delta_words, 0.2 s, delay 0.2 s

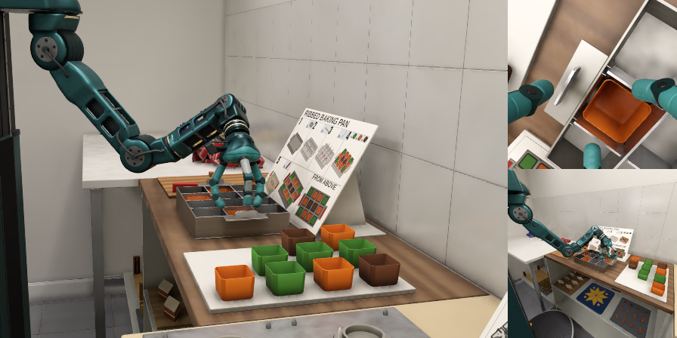R -20 342 1316, 8 95 -30, -26 31 91, 82, tips 0 -49 152, 43 25 152, -42 24 153. Base. Camera 424, 0 20 98, 100 -2 0

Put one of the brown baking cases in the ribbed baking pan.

R left 20 up 30 away 9 tipaway 1 ccw 2 open 1t500500500i500500500m499500500
